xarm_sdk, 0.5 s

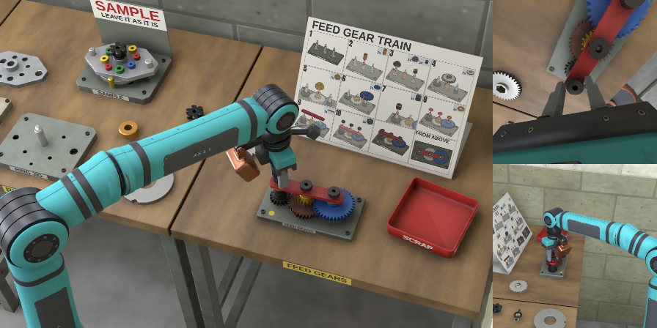R 558 -345 101, 0 0 -100, -73 -68 0, 35. Camera -524 -809 1565, 57 29 -77, 36 -93 -8
arm.set_servo_cartesian([558.3, -344.6, 100.8, -180.0, 0.0, -47.0])
arm.set_gripper_position(267)

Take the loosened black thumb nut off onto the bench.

arm.set_servo_cartesian([558.6, -344.5, 101.1, -180.2, 0.0, -105.5])
